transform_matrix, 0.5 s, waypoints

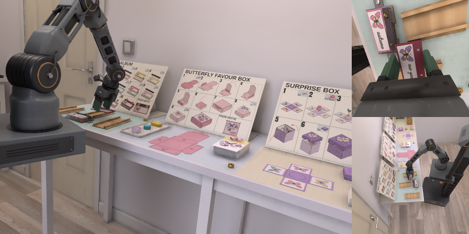R 419 257 66, -13 38 -91, 94 33 0, 57. Camera -195 -920 356, 66 71 -23, 74 -66 9
matrix: -0.306 0.943 -0.132 0.419 0.861 0.333 0.385 0.257 0.407 0.004 -0.913 0.066; gripper: 0.057

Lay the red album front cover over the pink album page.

matrix: -0.265 0.957 -0.120 0.336 0.872 0.291 0.394 0.314 0.412 0.000 -0.911 0.059; gripper: 0.047
